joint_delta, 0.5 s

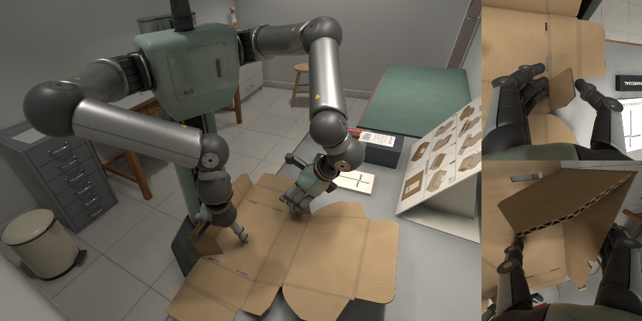R joints 101 29 -118 96 -69 28 -54, 465 -146 818, -33 11 -94, -84 -49 24, 126, tips 0 -74 145, 23 74 146, 0 74 147, -23 74 147. L joints 105 3 -135 65 -69 63 82, 512 79 855, -54 -11 -83, -42 90 15, 43, tips 0 31 145, 23 -34 146, 0 -30 147, -23 -30 146. Torso joints 658. Base. Camera 938 -312 1388, -72 38 -58, 51 85 -9

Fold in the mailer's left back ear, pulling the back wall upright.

R497492496490496507497500t500497499i500500500m500500501r500500500 L470422399381538651449501t500501500i500505500m500499500r500500500 B500500500
